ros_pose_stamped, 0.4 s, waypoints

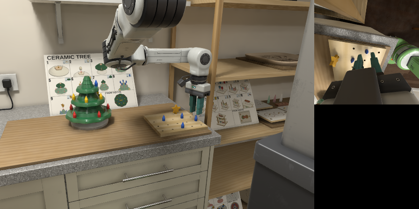R 593 -376 75, 0 0 -100, -98 -19 0, 25. Base. Camera -157 291 450, 80 -50 -34, -52 -85 2
pose: {position: {x: 0.5932, y: -0.3757, z: 0.0754}, orientation: {x: 0.772, y: -0.636, z: 0.000, w: 0.001}}
gripper: {position: 0.0251}
base: {forward: 0.0000, left: 0.0000, turn_left: 0.000}

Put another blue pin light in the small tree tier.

pose: {position: {x: 0.5923, y: -0.3754, z: 0.0488}, orientation: {x: 0.771, y: -0.636, z: 0.000, w: 0.001}}
base: {forward: 0.0002, left: 0.0001, turn_left: 0.000}
